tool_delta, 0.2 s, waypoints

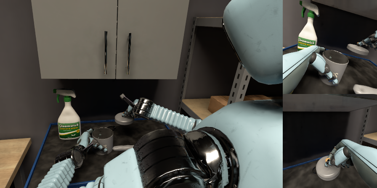R -44 430 814, -63 75 19, 29 0 96, 0, tips 18 72 127, 17 103 127, 6 62 80, -10 65 58, -22 63 51. L -149 537 707, 70 58 42, 47 7 -88, 91, tips 16 -35 130, 25 -143 128, 6 -143 127, -11 -138 123, -28 -141 106. Camera 580, 3 36 93, 100 -8 0

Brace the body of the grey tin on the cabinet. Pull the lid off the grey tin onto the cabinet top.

R473533507491500510500t498507498i502492499m501500495r500501500l501500500 L500500500500500500485t500492501i499508501m500506501r500501500l500500500
